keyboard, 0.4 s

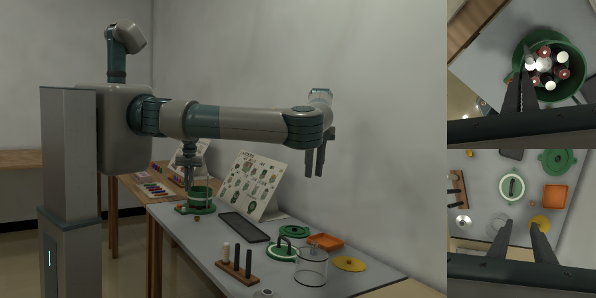R 327 270 1207, 0 100 0, 87 0 49, 37. L -155 486 1699, -1 100 -1, 100 1 -6, 4. Base. Camera 1348, 1 16 99, 100 -4 0

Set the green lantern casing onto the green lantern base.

L> f11 x4
